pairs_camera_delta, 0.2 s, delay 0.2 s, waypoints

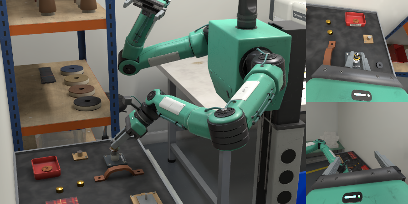R -43 -325 1757, -32 45 -83, -90 -42 12, 110. L -130 141 1678, -72 67 17, -12 -37 92, 20. Camera 817, -1 -93 -37

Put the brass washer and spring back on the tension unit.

R: position x=-1 y=+0 z=+1 | L: position x=+0 y=+0 z=+0 rotation rx=+0.0 ry=+0.1 rz=-0.1 grip=+10
